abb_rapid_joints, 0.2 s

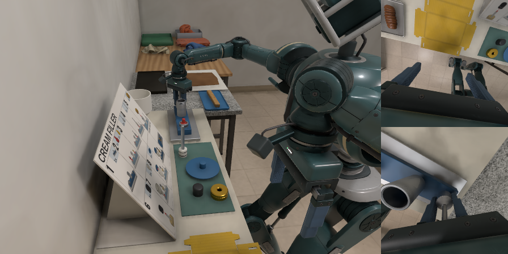R joints 91 73 -94 94 -90 88 159, 445 -435 61, -1 -1 -100, 67 -75 0, 34. L joints 121 80 -89 120 -68 113 -135, 321 350 236, 0 -1 -100, 0 -100 1, 110. Torso joints 356. Base. Camera 531 646 567, -11 -86 -50, -99 12 0
T_ROB_R: MoveAbsJ [91.5,73.1,-94.0,93.6,-90.0,87.9,158.7], vmax, fine, tool0;
T_ROB_R: g_MoveTo 34.4;
T_ROB_L: MoveAbsJ [120.7,79.8,-89.4,120.3,-68.4,112.9,-134.8], vmax, fine, tool0;
T_ROB_L: g_MoveTo 110.0;
Set_torso [356.0];
Set_base [0.0,0.0,0.0];

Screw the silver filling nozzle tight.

T_ROB_R: MoveAbsJ [91.5,73.1,-94.0,93.6,-90.0,87.9,158.8], vmax, fine, tool0;
T_ROB_R: g_MoveTo 46.4;
Set_base [0.1,0.1,0.0];
